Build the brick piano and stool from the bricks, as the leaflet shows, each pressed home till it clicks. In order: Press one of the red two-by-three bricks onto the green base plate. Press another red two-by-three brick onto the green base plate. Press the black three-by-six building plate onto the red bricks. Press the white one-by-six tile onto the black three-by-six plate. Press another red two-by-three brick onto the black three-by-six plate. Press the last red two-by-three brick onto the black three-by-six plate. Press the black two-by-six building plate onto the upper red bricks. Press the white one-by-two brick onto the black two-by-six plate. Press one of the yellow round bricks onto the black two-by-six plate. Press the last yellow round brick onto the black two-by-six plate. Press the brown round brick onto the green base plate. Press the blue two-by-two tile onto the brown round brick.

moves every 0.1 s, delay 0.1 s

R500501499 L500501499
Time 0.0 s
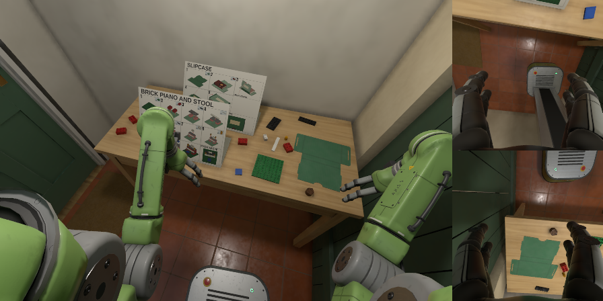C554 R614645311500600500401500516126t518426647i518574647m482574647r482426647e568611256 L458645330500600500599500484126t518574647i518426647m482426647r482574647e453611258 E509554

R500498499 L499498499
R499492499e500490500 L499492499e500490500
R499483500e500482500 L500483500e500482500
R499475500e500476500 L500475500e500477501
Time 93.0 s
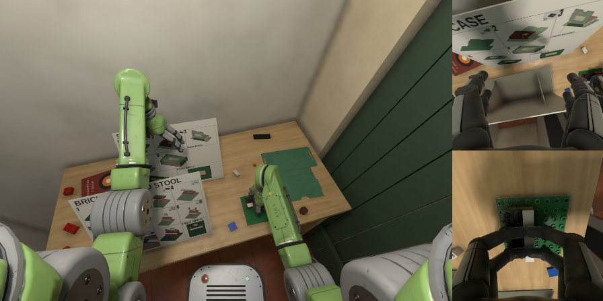C555 R534705324500600501519501402000t518492627i518504627m482505627r482493627e548637248 L441638353500600500600500499126t518574647i518426647m482426647r482574647e447600280 E500555

R501513496t500502501i500497500m500496500r500506499
Rt500501501i500498500m500497500r500505499
R501509496i500498501m500498501r500504500
R501504496t500500501i500499501r500503500
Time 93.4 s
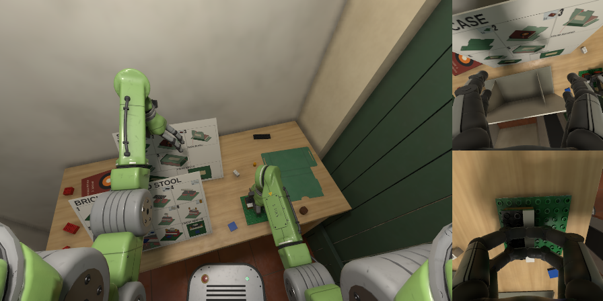C555 R534706324500600501519501402000t518493627i518504626m482505626r482493627e548638248 L441638353500600500600500499126t518574647i518426647m482426647r482574647e447600281 E500555

R501499496
R501496496t500500501i500500501m500499501r500503500
R500496498t500500501i500501501m500500501r500502500
Rt500499502i500505502m500504502r500497502
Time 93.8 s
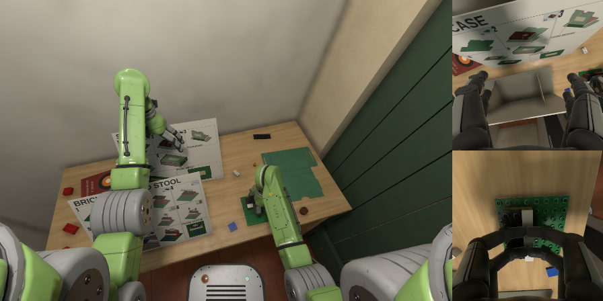C555 R534704322500600500519500402000t518492628i518505628m482506629r482493629e548637246 L441638352500600500600500499126t518574647i518426647m482426647r482574647e447600280 E500555

Ri500504502
hold
R500500499t500497501i500504501m500504501r500496501
R501495499t500492500i500509500m500509500r500492500
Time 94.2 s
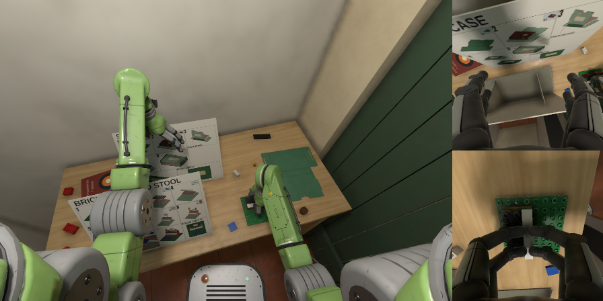C555 R534704322500600500519500402002t518491630i518509630m482509630r482491630e548637247 L441637352500600500600500499126t518574647i518426647m482426647r482574647e447600280 E500555

R501488499t500486501i500514500m500513500r500487500
R500476499t500484500i500516500m500516500r500484500
R500469499
R500476500
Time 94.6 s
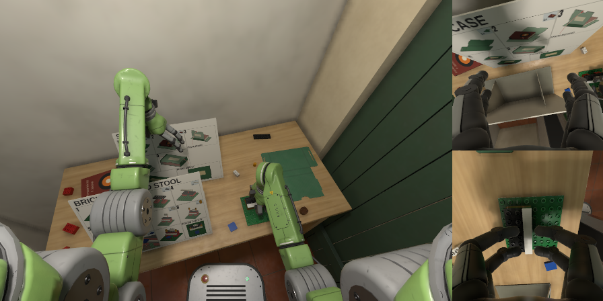C555 R534698322500600500519500402027t518478631i518521630m482521631r482479631e548636246 L441638352500600500600500499126t518574647i518426647m482426647r482574647e447600280 E500555

R500491499i500503500
hold
hold
R500504500t500507500i500497500m500497500r500503500
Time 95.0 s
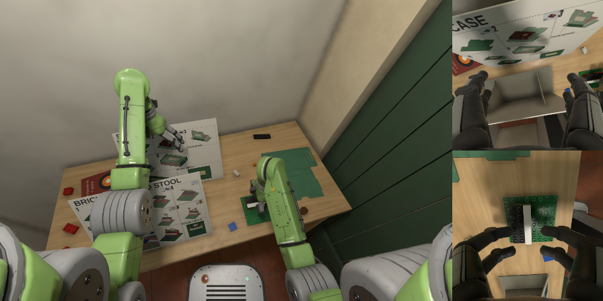C555 R534692322500600500519500402040t518472631i518528630m482528631r482472631e548635247 L441638352500600500600500499126t518574647i518426647m482426647r482574647e447600280 E500555

R500507499i500495500m500495500r500505500
R500509499m500495500r500505500
R500510498i500495500m500495500r500505500
R500510499t500501500i500495500m500495500r500505500
